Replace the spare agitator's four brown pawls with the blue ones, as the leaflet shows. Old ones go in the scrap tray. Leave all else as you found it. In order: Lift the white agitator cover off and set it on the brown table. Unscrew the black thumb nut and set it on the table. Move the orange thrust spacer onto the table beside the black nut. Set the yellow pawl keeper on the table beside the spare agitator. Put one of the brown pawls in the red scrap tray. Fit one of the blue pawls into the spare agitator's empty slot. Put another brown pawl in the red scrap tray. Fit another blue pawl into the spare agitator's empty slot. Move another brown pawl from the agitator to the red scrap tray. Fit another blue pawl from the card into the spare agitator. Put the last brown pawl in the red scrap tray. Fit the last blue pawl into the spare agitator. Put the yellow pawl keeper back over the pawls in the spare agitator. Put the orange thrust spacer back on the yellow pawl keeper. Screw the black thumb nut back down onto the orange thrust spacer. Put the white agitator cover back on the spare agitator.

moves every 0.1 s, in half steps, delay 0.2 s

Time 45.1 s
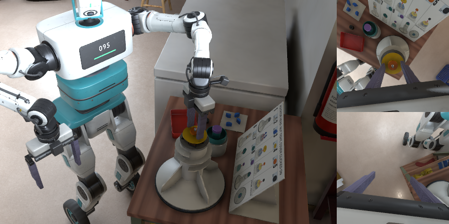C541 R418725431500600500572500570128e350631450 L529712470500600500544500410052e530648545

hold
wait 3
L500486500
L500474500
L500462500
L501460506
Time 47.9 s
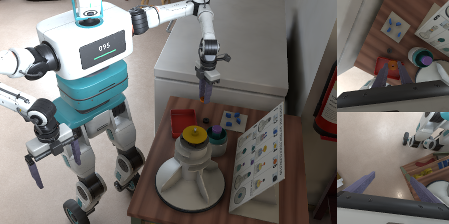C541 R418725431500600500572500570128e350631450 L547747558500600500544500410034e538667632

L516572573
L512576568
L511576555
L510572543
L507562526
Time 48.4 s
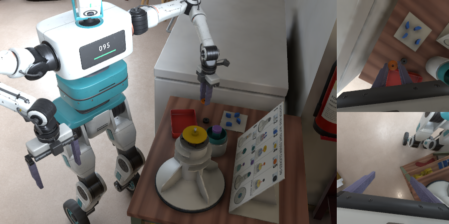C541 R418725431500600500572500570128e350631450 L551768577500600500544500410034e530671643

L504550512
L499540504
L500532500
L500524500
L500516500
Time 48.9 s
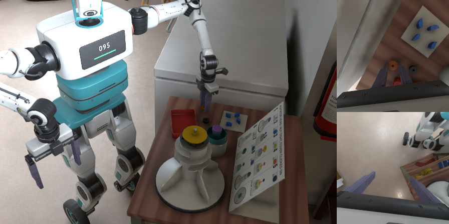C541 R418725431500600500572500570128e350631450 L552781581500600500544500410034e531672641

L500512500
L500508500500500500514
hold
hold
hold
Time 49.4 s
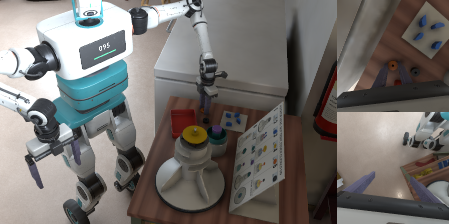C541 R418725431500600500572500570128e350631450 L552784581500600500544500410034e533673639

hold
hold
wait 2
L500486500
L501468498500500500497
L499448494
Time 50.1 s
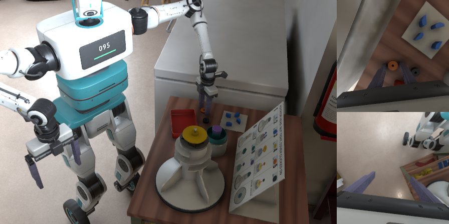C541 R418725431500600500572500570128e350631450 L552784581500600500544500410048e533672640

L496430488
L494416469
L491410453
L486414438
L484422427
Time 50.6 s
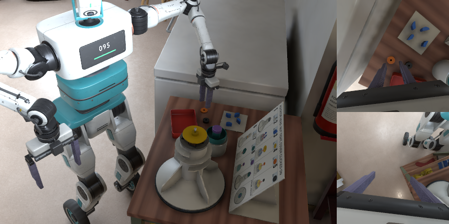C541 R418725431500600500572500570128e350631450 L551768578500600500544500410045e529671643

L484428420
L483432417e540478436
L483436414e542472427
L482438411e539466420
L482442411
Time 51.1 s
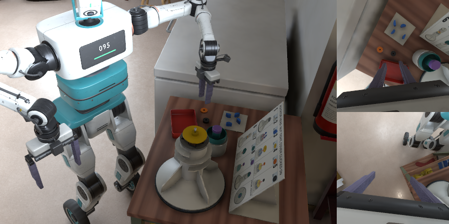C541 R418725431500600500572500570128e350631449 L547745555500600500544500410045e541666627

L482444408
L480446407
L481448406
L481450406
L481450406
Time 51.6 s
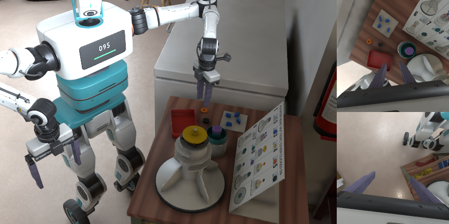C541 R418725431500600500572500570128e350631450 L542729530500600501544501410045e548657602

L481452403
L481454403
L481454403
L479454405e471470411
L481458403
